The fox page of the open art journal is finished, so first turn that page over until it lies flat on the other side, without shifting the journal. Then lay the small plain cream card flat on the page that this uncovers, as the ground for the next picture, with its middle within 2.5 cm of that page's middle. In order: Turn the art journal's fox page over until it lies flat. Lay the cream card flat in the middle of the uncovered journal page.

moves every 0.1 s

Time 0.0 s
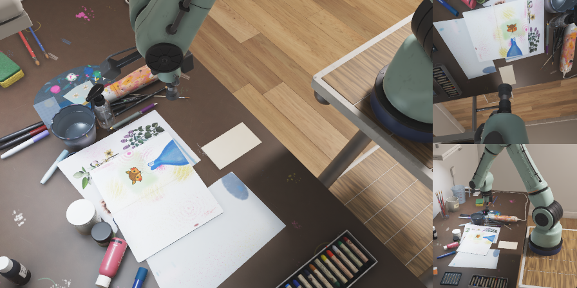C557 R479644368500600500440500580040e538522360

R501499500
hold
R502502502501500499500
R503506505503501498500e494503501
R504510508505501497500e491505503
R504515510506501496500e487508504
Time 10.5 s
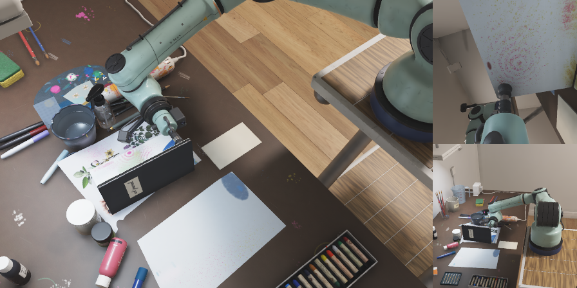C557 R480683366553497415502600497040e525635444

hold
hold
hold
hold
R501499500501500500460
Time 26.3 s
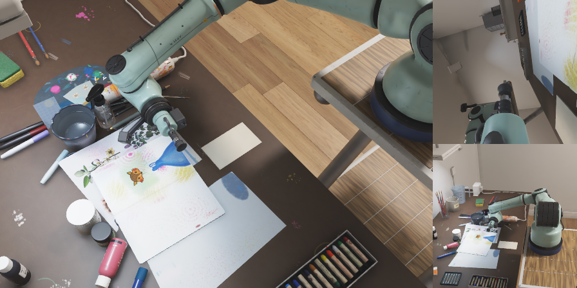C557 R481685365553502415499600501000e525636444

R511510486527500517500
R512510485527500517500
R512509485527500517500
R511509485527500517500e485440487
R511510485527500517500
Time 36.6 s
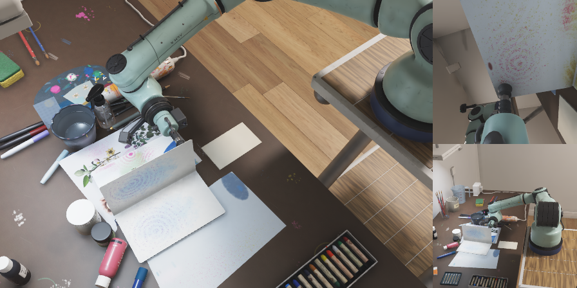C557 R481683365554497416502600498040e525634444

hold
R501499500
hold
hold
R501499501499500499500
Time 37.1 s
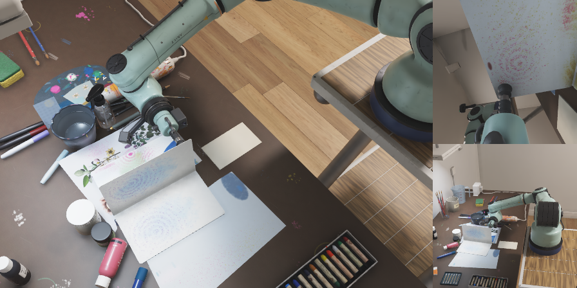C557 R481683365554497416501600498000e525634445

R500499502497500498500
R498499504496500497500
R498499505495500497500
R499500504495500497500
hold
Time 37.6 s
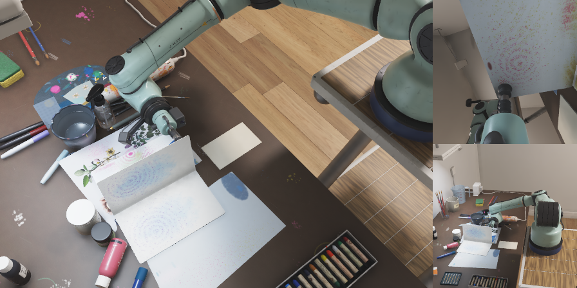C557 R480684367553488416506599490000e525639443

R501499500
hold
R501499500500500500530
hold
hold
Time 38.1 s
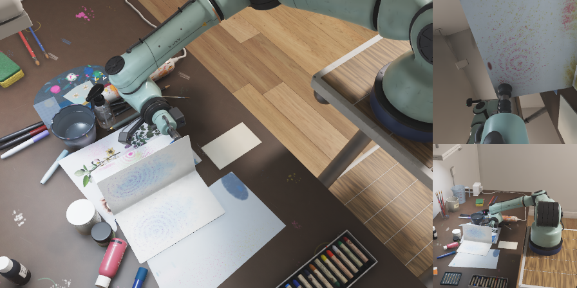C557 R480683367553488416506599490040e525639443

R500499501501500501500
R499499503505500503500
R498499505512500508500
R497499507520500513500e498463510
R495500509526500517500
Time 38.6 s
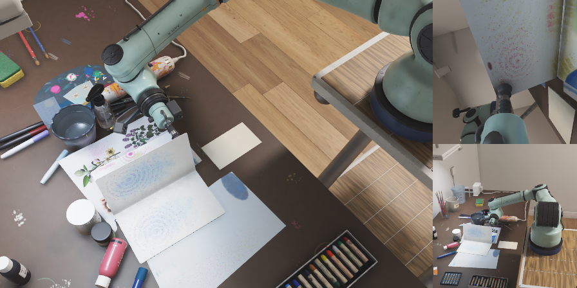C557 R478684370553515417492599512040e524629445

R494501511529500519500
R492504513531500520500
R491507515532500521500e495437495
R490510517532500521500e494439488
R490513519532500520500e490441479
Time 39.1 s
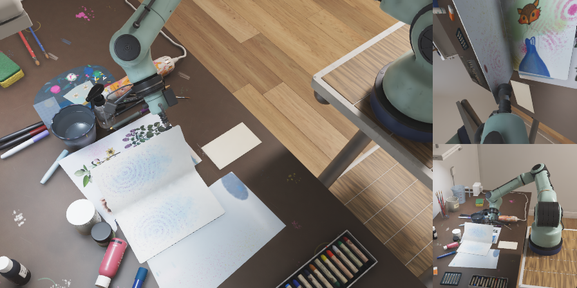C557 R473688378536575445460566563040e521596444

R489516519531500519500
R490519517528500519500
R492520515525500517500
R495520513522500515500e477466445
R501517513518500512500
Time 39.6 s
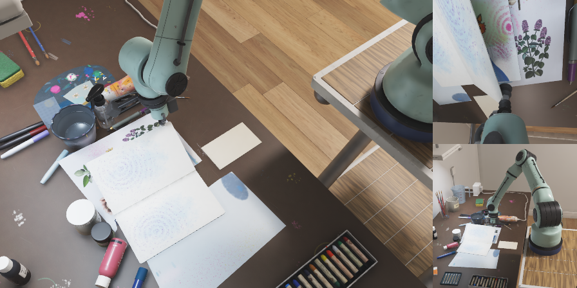C557 R468699387508599487446515583040e511572421

R508514514515501509500
R514509515510501507500
R520503516505500504500e493485459
R527500511e503491496
R532498500e512498531
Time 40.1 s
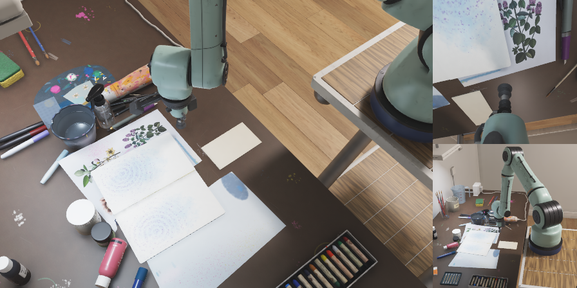C557 R479703394501600500446500584040e505562400

R533497492500499500500e517503545
R535497488e517506544
R542497485500499500500
R545496485500498500500
R541496486
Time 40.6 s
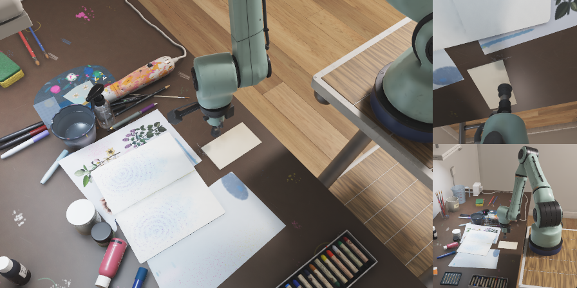C557 R500702386500600500444500583040e515565422

R533497489500499501500
R523498492
R513498496
R506499498
hold
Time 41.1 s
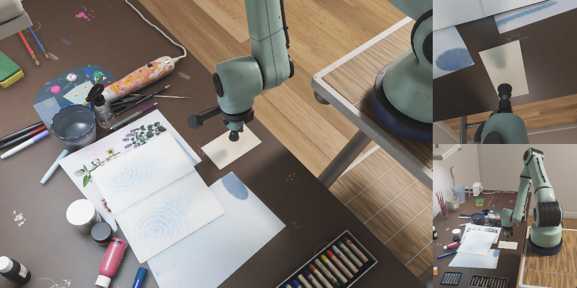C557 R508701383500600500444499583040e518569430

hold
hold
R499510502500500500460
R498520504
R498519503
R499514501
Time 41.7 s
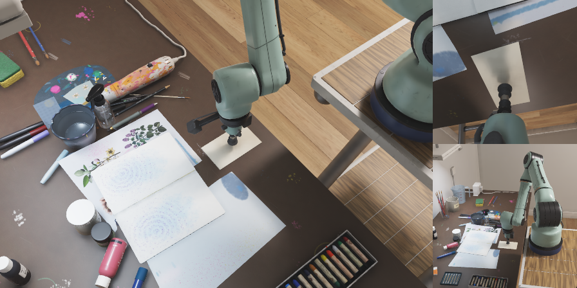C557 R507708384500600500444500583000e516576432

R500509500500500500500
R501505500
R501502500
hold
hold
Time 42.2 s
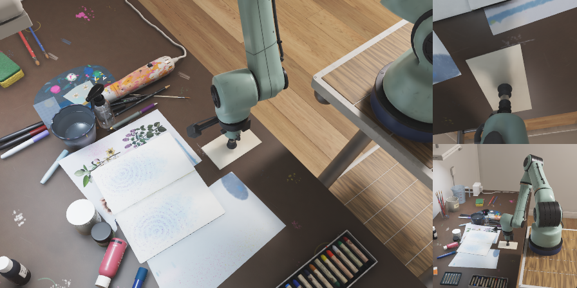C557 R507711384500600500444500583000e516580433

hold
R501496500
R501493500
R499489499
R496485498e500481489
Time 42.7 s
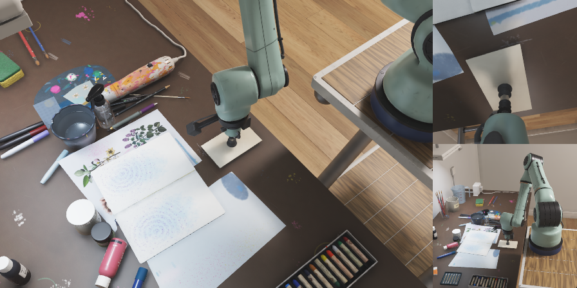C557 R507708384500600500444500583000e516577432

R493484497e498479485
R492487496e498482486
R494492498e499490491
R498497499e499496497
hold
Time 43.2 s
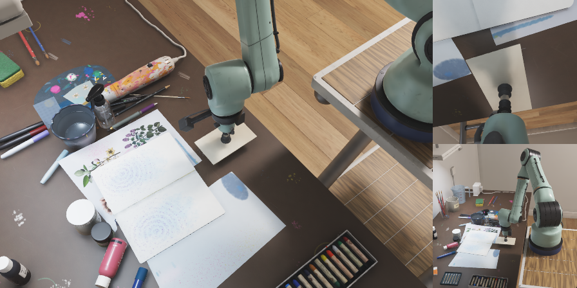C557 R504703383500600500444500583000e515570427

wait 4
R501500500
hold
hold
hold
R494497498
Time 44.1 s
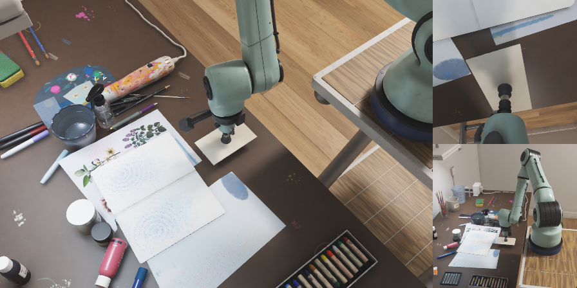C557 R503703383500600500444500583000e515570427

R486496495
R477495491500501500500
R470494489
R464494486500502500500
R460495485
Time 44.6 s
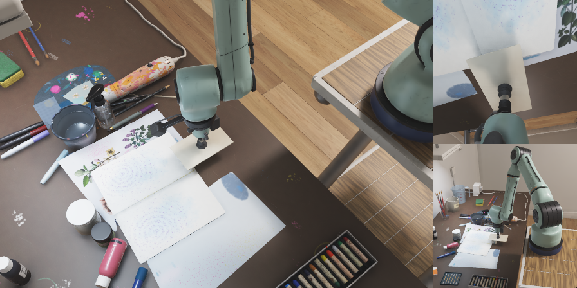C557 R487701378501600500446500584000e509565412

R457498484500502501500e483492447
R457501485e484500451
R458505485500502500500e486511470
R459507485e488521492
R464509487501502500500e489525502
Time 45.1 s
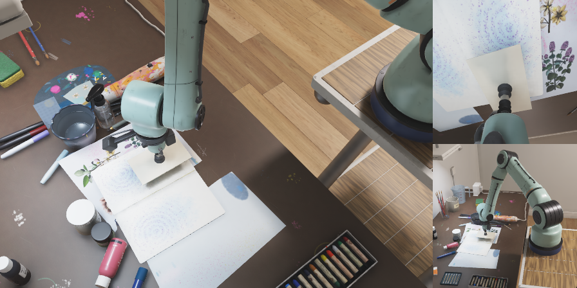C557 R466703370500600500448501585000e501568394

R470510490
R479510493500501501500
R487509495
R494508498
R499507500
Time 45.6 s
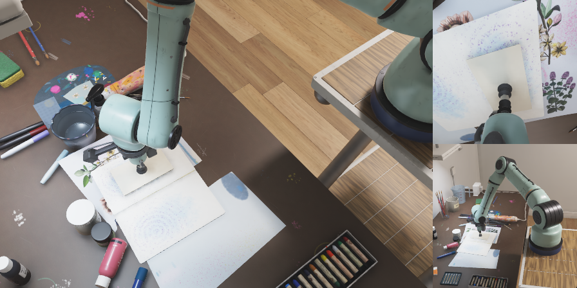C557 R455709367500600500449500586000e497578393

hold
hold
hold
R501500500500500500530
hold
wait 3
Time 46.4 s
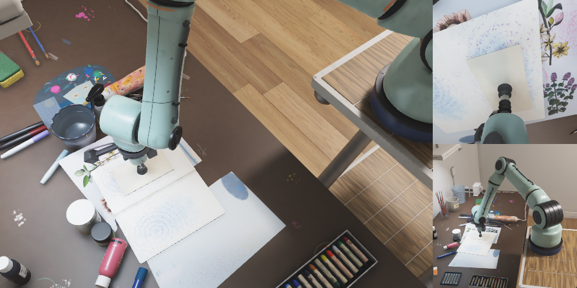C557 R455710367500600500449500586000e497578393

hold
hold
hold
hold
R501497499
R501495499
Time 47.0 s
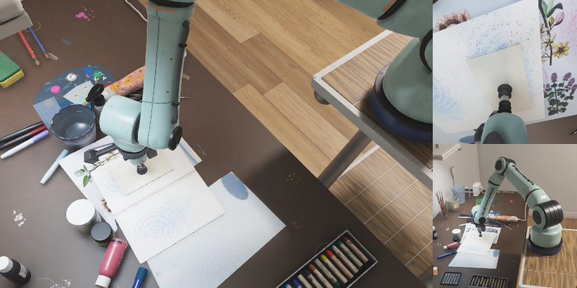C557 R455710367500600500449500586040e497578393

R502488500
R503477502
R507465504
R514457508e519465514
R519455511
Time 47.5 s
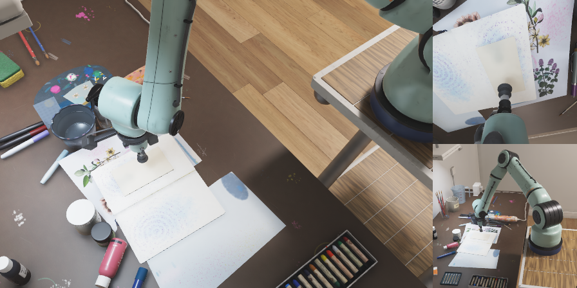C557 R458696368499600500449500586040e502566396

R522459514
R518471510
R509487505
hold
hold
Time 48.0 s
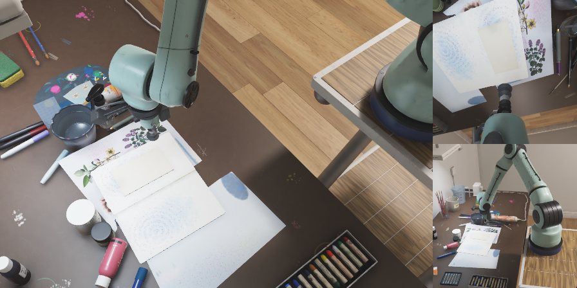C557 R465684373500600500449500586040e510554400

hold
hold
hold
hold
hold
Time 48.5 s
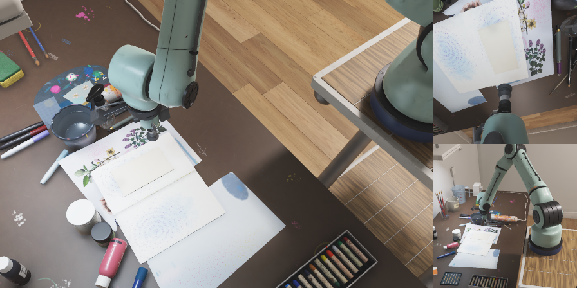C557 R464684373500600500449500586040e510555400

hold
hold
hold
hold
hold
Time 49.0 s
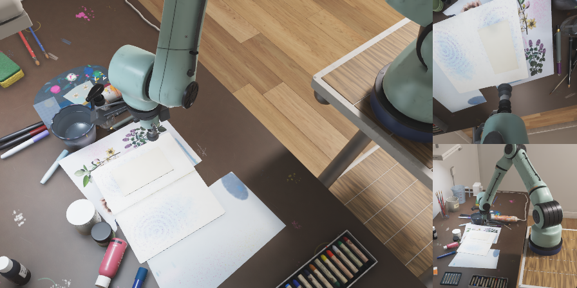C557 R464684373500600500449500586040e510555400

done
